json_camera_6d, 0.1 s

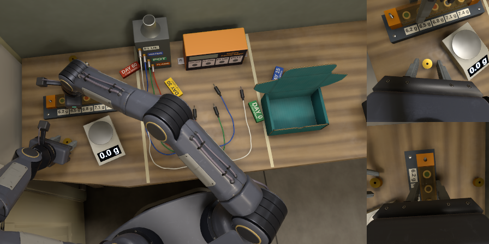R -370 -76 1156, -35 22 91, -11 -98 19, 42. L -374 63 1120, 14 -21 97, 96 28 -8, 46. Base. Camera 1965, 0 -27 -96
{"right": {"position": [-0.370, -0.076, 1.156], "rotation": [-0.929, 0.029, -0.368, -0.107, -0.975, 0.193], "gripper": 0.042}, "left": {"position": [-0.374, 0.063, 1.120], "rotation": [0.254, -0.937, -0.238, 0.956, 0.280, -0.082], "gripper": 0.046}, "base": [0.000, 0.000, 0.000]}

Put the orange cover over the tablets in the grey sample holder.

{"right": {"position": [-0.370, -0.076, 1.156], "rotation": [-0.931, 0.030, -0.364, -0.107, -0.975, 0.194], "gripper": 0.035}, "left": {"position": [-0.375, 0.065, 1.129], "rotation": [0.254, -0.937, -0.238, 0.956, 0.280, -0.082], "gripper": 0.046}, "base": [0.000, 0.000, 0.000]}
